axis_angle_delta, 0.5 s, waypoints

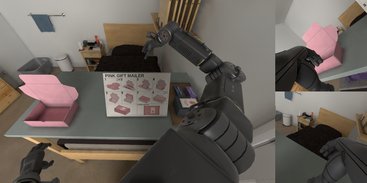R 530 -491 1149, 29 30 -91, 80 -59 6, 65, tips 13 1 104, 18 79 105, 3 78 105, -10 79 102, -23 79 90. L 442 148 947, 45 -12 -88, -85 23 -47, 55, tips 13 -6 105, 18 -73 105, 4 -73 105, -10 -74 102, -23 -75 92. Base. Head -42 46. Camera 112 -56 1444, 51 -46 -72, -67 -74 0

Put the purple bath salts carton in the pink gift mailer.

right position: -6.0 -9.0 -6.6; rotation: -0.01 0.39 -0.92 31.5; gripper: 6.6; thumb: 0.0 0.0 0.0; index: 0.0 0.0 0.0; middle: 0.0 0.1 0.0; ring: 0.0 0.0 0.0; little: 0.0 0.2 -0.1
left position: 0.0 0.0 0.0; gripper: 5.5; thumb: 0.0 0.0 0.0; index: 0.0 0.0 0.0; middle: 0.0 0.0 0.0; ring: 0.0 0.0 0.0; little: 0.0 0.0 0.0
head: -0.1 0.0
